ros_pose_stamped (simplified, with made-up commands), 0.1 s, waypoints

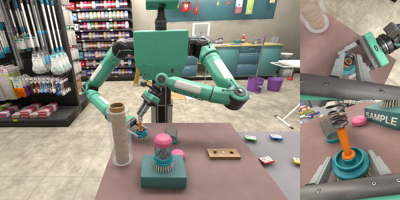R 410 -103 36, 42 86 -29, 89 -45 -1, 75. L 410 -101 152, 30 -55 -78, -87 -49 0, 22. Camera 1229 32 573, -92 -9 -38, -9 100 -3
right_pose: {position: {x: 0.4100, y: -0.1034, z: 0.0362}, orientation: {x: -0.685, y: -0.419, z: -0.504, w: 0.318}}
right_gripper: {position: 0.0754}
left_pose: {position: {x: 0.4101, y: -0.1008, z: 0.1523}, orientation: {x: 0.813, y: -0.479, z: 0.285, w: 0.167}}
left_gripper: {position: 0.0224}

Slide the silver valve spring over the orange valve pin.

right_pose: {position: {x: 0.4100, y: -0.1027, z: 0.0364}, orientation: {x: -0.681, y: -0.422, z: -0.507, w: 0.319}}
right_gripper: {position: 0.0700}
left_pose: {position: {x: 0.4101, y: -0.1017, z: 0.1412}, orientation: {x: 0.813, y: -0.479, z: 0.285, w: 0.167}}
left_gripper: {position: 0.0196}
